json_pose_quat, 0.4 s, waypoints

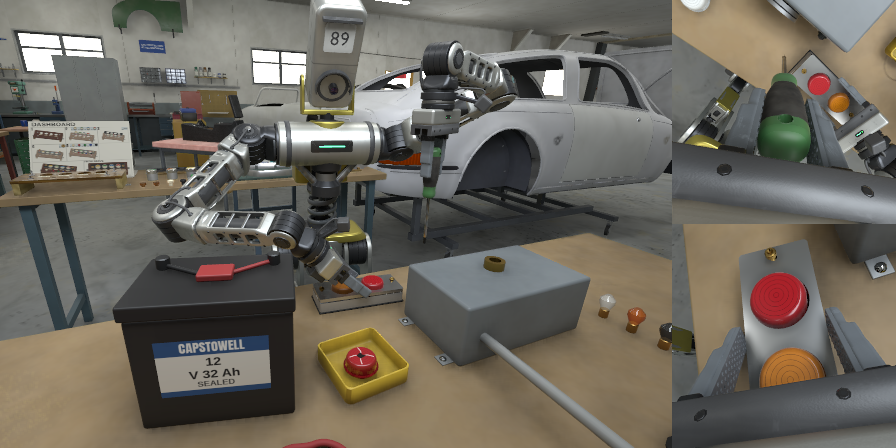R 411 -4 43, -4 74 -67, 100 6 0, 70. L 411 144 292, 0 1 -100, 54 -84 -1, 34. Base. Camera 1065 -221 426, -91 23 -34, 23 97 2
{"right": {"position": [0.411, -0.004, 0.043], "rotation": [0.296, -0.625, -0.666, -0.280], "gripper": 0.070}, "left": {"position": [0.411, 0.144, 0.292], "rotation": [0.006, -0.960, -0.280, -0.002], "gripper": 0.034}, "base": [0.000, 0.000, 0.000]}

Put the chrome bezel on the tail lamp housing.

{"right": {"rotation": [0.294, -0.628, -0.663, -0.281], "gripper": 0.093}, "left": {"gripper": 0.001}}
